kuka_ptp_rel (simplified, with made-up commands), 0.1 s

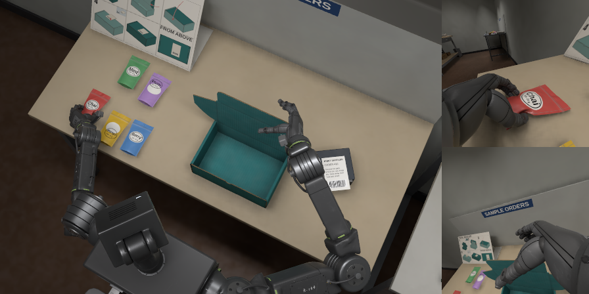R joints 64 45 -43 116 -113 60 -92, 540 -60 476, 5 86 -51, 100 -9 -4, 81, tips 13 -10 103, 18 89 104, 3 90 105, -11 90 102, -24 88 86. L joints -5 18 29 80 -15 -41 91, 422 583 15, 58 8 -81, 5 -100 -6, 39, tips 13 -14 104, 20 -67 105, 5 -66 105, -8 -34 50, -18 -34 46. Torso joints 829. Base. Camera -37 -278 1927, 28 19 -94, 50 -87 -3

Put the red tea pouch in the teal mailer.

L: PTP_REL {A1 -0.16, A2 0.00, A3 0.05, A4 0.25, A5 0.12, A6 -0.11, A7 -0.06}
L: GRIP(36.5)
